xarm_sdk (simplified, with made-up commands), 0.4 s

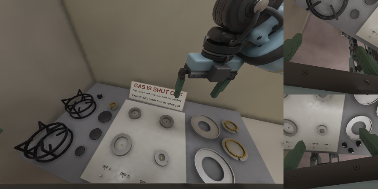R 395 -173 341, -1 0 -100, 0 -100 0, 110. L 282 441 310, 1 -3 -100, 0 -100 3, 110. Base. Head 0 44. Camera 168 0 553, 72 0 -69, 0 -100 0
right.set_servo_cartesian([394.9, -173.1, 340.9, -179.9, 0.3, 0.0])
right.set_gripper_position(850)
left.set_servo_cartesian([282.5, 441.1, 310.0, 178.4, -0.4, -0.1])
left.set_gripper_position(850)
base.move(0.0, 0.0, 0.0)
head.move(0.1, 43.5)

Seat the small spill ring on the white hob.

right.set_servo_cartesian([394.7, -173.0, 341.0, -179.9, 0.3, 0.0])
left.set_servo_cartesian([296.1, 440.1, 276.1, 174.0, -1.4, -2.4])
base.move(0.1, 0.0, 0.0)
